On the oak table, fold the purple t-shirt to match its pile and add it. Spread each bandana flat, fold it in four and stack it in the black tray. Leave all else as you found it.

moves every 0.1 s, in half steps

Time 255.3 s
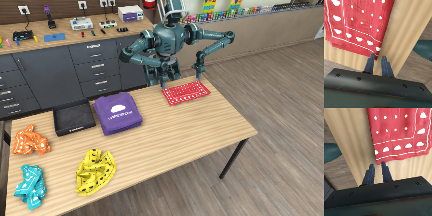C547 R521770565505599488546487412021e452688548 L601770602505599489453513587021e658691645

R520454478515484508500 L497448481515484508500
R526456471515482508500 L494450480515480508500
R529458469514480509503 L491456482515480508503
R531462468510476506500 L487462484509476504500e492476484
R533466467504472503503 L486468487503472501505e490476485
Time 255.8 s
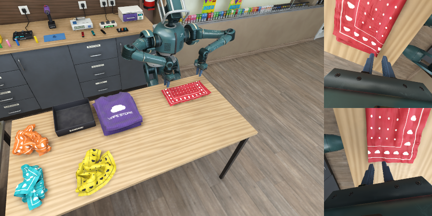C547 R529759557500600500563500422027e456682548 L598758597500600500436500577027e656684642

R534470467500470500500 L483470489500470500500e490478485
R538472465500468500503 L483472489498468501500
R540474464500468500500 L481474489498470501500
R543476465500470500500 L481476489500472500505
R543480465500472500500 L481480489500472500500
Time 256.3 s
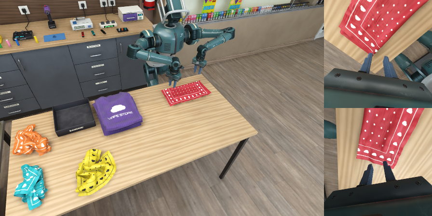C547 R540751547500600500583500444030e465679546 L593750594500600500417500556032e653680637

R541484466500474500505 L481486489500474500500
R539486466499476498500 L481490489501476502500
R538490469499476498500 L479492490501478502504
R537494472500478500500e535496498 L482494491500480500500
R532496475500482500500 L485498492500484500500
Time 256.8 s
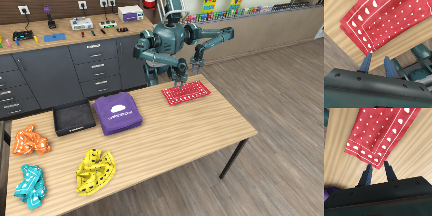C547 R551748539500600500593500464035e475679545 L588748591500600500407500537036e649677632

R519498484 L491500496500490500500
hold
hold
hold
R504500500498510501500 L497502499500498500500
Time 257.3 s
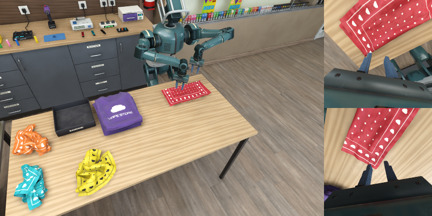C547 R552748537500600500594500465035e478680545 L588748591500600500406500534036e649677631

R509500500498522501503 L494504496500494500500
R513500500500528500500 L492506497500490500500e494494492
R514500502500530500500 L492506497500490500500
R514502502500532500500 L491504496500490500500
R514502502500532500500 L491506496498488501500
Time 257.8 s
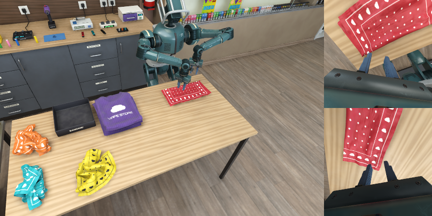C547 R556748538500600500580500440035e481679545 L585750590500600500403500525036e647676628

R512502501500528500500 L491506496498490501500
R510502502499522498500 L494504496500494500500
R507502501499520498500 L495502496500494500500
R507502501500518500500 L496504497500494500500
R509502500500520500500 L495504498500494500500
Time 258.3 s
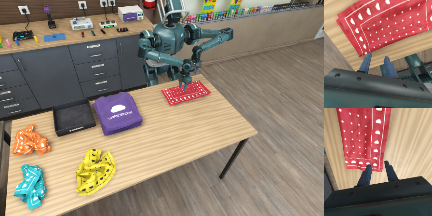C547 R558749538500600500566500425038e484679545 L584751589500600500402500518036e646677626

R509502500500520500500 L494504496500492500500
R508502503500520500500 L494504496500492500500
R508502503500520500500 L495504498500494500500
R510502502500522500500 L495504498500494500500
R510502502500522500500 L494504496500492500500
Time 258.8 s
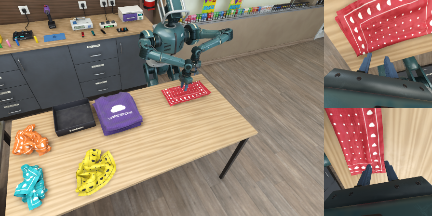C547 R561750539500600500550500413038e487679545 L582752588500600500401500511036e644677624

R507502501500522500500e511490503 L494504496500492500500
R507502501500522500500 L494504496500494500500
R510502502500522500500 L494504496500492500500
R510504502500522500500 L494504496501492502503
R508504503500522500500 L494504496501492502500
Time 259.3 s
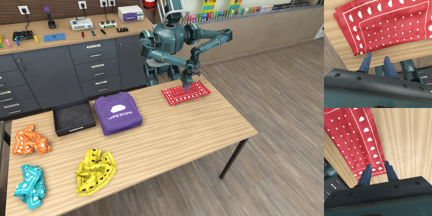C547 R563750539500600500530500405038e490677546 L580753587500600500400500504039e643677622

R508504503500524500500 L492504497500492500500
R508504503500524500500 L492504497500492500500
R508504503500522500503 L494504496500492500500
R509502504498522501500 L494504496500492500500
R509502504497524499500 L494506496500492500500
